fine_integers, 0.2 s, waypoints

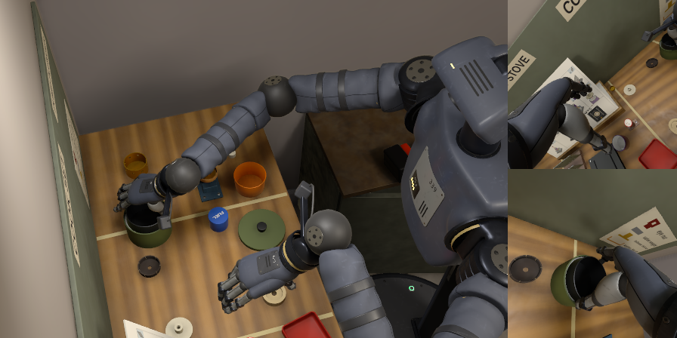R 690 -158 85, -7 -14 -99, 95 -32 -2, 95, tips 17 6 127, 23 124 115, 4 109 126, -14 126 113, -28 104 102. L 481 185 329, 0 0 -100, -100 0 0, 96, tips 15 12 123, 21 -106 124, 4 -106 125, -13 -107 122, -28 -104 102. Base. Camera 561 717 1425, -8 -58 -81, -99 12 1
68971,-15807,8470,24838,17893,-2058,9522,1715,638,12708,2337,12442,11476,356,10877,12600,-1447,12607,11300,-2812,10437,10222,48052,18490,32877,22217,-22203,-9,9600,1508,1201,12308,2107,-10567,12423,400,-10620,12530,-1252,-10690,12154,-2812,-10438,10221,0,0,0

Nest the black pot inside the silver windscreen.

68914,-15820,8193,24835,17892,-2035,7987,1702,1039,12728,2332,12548,11454,355,10474,12661,-1493,12611,11280,-2814,10435,10224,48058,18484,32877,22218,-22205,-3,9600,1508,1201,12308,2107,-10566,12423,400,-10620,12530,-1252,-10690,12154,-2812,-10438,10221,3,0,4
